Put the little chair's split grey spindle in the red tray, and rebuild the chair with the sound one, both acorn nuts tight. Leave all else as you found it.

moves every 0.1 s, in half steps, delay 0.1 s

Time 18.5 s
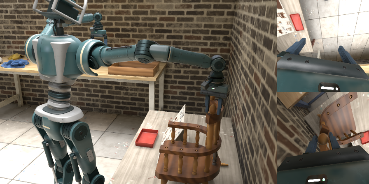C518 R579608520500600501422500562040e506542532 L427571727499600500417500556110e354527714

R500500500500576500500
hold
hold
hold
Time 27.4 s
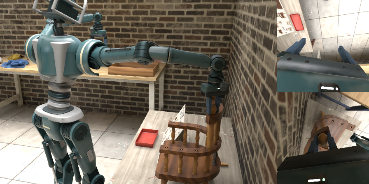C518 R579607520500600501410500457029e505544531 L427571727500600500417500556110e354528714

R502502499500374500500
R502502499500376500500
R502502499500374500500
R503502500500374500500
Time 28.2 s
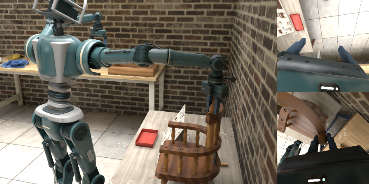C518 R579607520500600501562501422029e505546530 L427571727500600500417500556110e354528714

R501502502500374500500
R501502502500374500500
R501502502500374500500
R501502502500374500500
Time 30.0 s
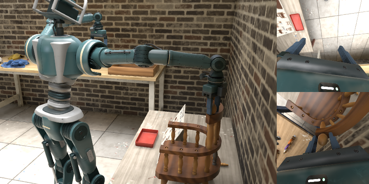C518 R579607520500600501590500544040e505547530 L427571727500600500417500556110e354528714

R500500500500624500500
R500498500500626500500
R500498500500626500500
R500500500500624500500
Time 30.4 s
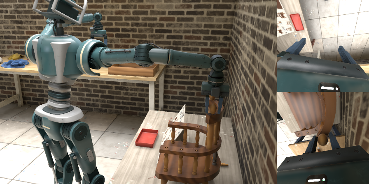C518 R579607520499600501595501467040e505546531 L427571727500600500417500556110e354528714

R500500500499626498500
R500500500499626498500e497498497
R500500500499626498500
R501500502502626499500
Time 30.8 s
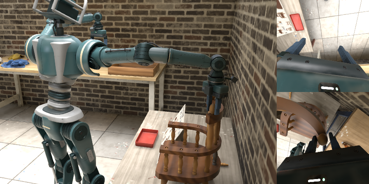C518 R579607520500600501533501406040e505545531 L427571727500600500417500556110e354528714

R500500500500624500500
R500500500500624500500
R500500500500624500500
R500500500499626498500
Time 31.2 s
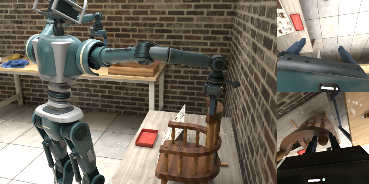C518 R579607520500600501447501415040e506544531 L427571727499600500417500556110e354528714

R500500500500626500500
R500500500500626500500
R500498500500626500500
R500498500500626500500e501498502
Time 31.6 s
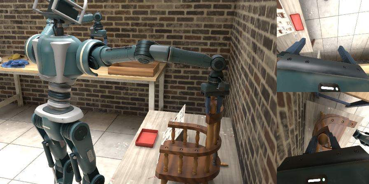C518 R579607520500600501401500489040e506543532 L427571727499600500417500556110e354528714

R500500500500624500500
R501502502500624500500
R500500500499626498500
R500498500499616498500
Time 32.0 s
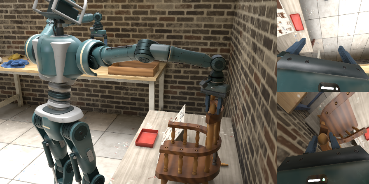C518 R580607520500600501438499578040e506541533 L427571727499600500417500556110e354528714

R500498500500576500500
R500500500
hold
hold
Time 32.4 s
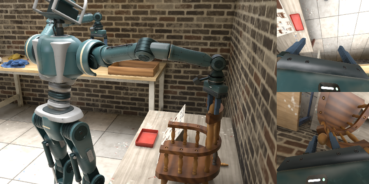C518 R579607520499600501467499594040e507541534 L427571727499600500417500556110e354528714

R500500500500500500460
hold
hold
hold
R500500500500492500500
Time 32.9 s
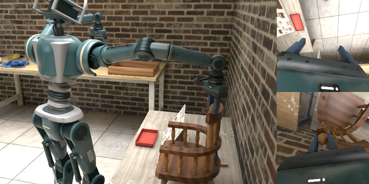C518 R579607520500600501467499594029e507541534 L427571727499600500417500556110e354528714

R500500500500450500500
R500500500500404500500
R500500500500380500500
R500500500500376500500
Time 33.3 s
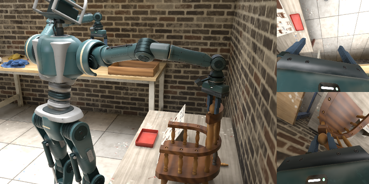C518 R579607520500600501437499578029e506541533 L427571727500600500417500556110e354528714

R500500500500374500500
R500500500500374500500
R502502499500376500500
R502502499498376501500
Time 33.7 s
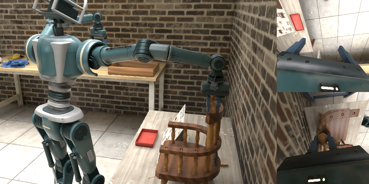C518 R579607520500600501401500488029e506542532 L427571727500600500417500556110e354528714

R502502499498374501500
R502502499501374502500e499514496
R502502499500374500500
R502502499500376500500
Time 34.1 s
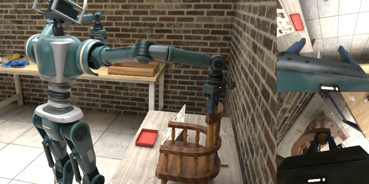C518 R579607520500600501438501422029e505543531 L427571727500600500417500556110e354528714

R503502500500374500500
R503502500500374500500
R503502500500374500500
R503502500500376500500
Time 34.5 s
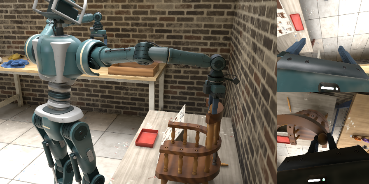C518 R579607520500600501523501403029e505545531 L427571727500600500417500556110e354528714

R503502500500374500500
R501502502500374500500
R501502502500374500500
R501504502500376500500
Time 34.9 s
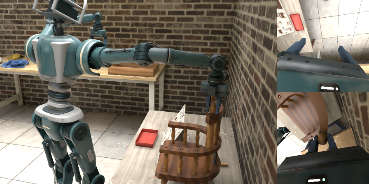C518 R579607519500600501595500467029e505545530 L427571727500600500417500556110e354528714

R501504502500374500500
R500504503498374501500
R500504503498374501500
R500504503501382502500
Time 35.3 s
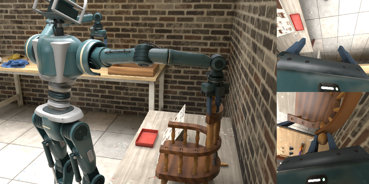C518 R579606519500600501590500544029e505546530 L427571727500600500417500556110e354528714

R498504501501424502500
hold
R498504501
hold
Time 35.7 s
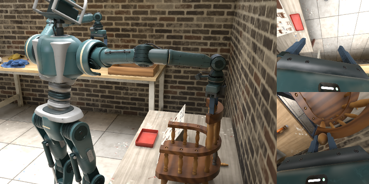C518 R580606520500600501553499585029e505546530 L427571727500600500417500556110e354528714

R500500500500500500500
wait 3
R500502500498550501511
R498502501500600500500
R498502501500624500500
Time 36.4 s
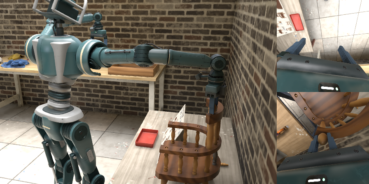C518 R580606519500600501562500578033e505546530 L427571727500600500417500556110e354528714

R500500500500626500500
R500500500500626500500
R500500500500626500500
R500500500499624498500
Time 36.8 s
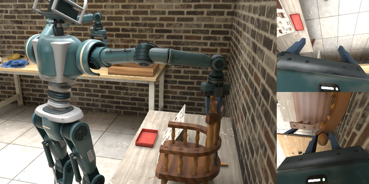C518 R579607520499600501600501500040e505545531 L427571727500600500417500556110e354528714

R500500500499626498500
R500500500499626498500
R500500500502626499500
R500500500502624499500e499500498
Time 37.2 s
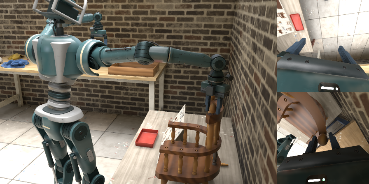C518 R579607520500600500562500422040e506544531 L427571727499600500417500556110e354528714

R500498500500626500500
R501500502500626500500
R500500500500624500500
R500500500499626498500
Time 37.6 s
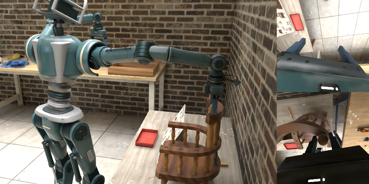C518 R579607520499600501478501402040e506543532 L427571727500600500417500556110e354528714

R500500500499624498500
R500500500500624500500
R500500500500626500500
R500500500500626500500
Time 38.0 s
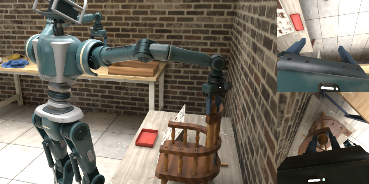C518 R579607520500600501410500456040e506541533 L427571727500600500417500556110e354528714

R501498502500626500500
R500498500500624500500
R500500500500624500500
R500500500499626498500e498494501
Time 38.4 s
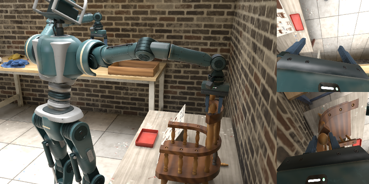C518 R579607520499600501410499543040e507540534 L427571727499600500417500556110e354528714

R500500500499618498500
R500500500502574499500
R500500500500530500500
hold
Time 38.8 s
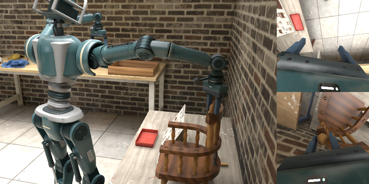C518 R579607520500600501465499594040e507539535 L427571727500600500417500556110e354528714

hold
R500500500500500500460
hold
hold
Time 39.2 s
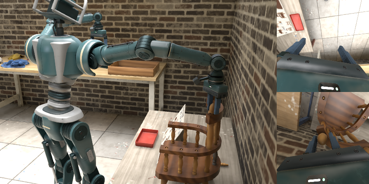C518 R579607520500600500467500594037e507539535 L427571727499600500417500556110e354528714

hold
R500500500500490500500
R500500500501450502500
R500500500501404502500
